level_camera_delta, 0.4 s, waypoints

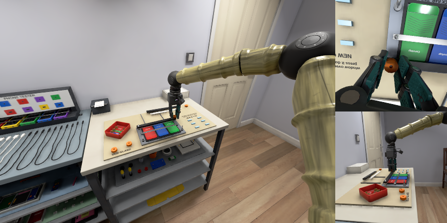R 43 411 674, 0 100 0, -98 0 -22, 25. Camera 474, 0 50 87, 100 0 0

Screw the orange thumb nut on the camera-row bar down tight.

R500499500500598499490
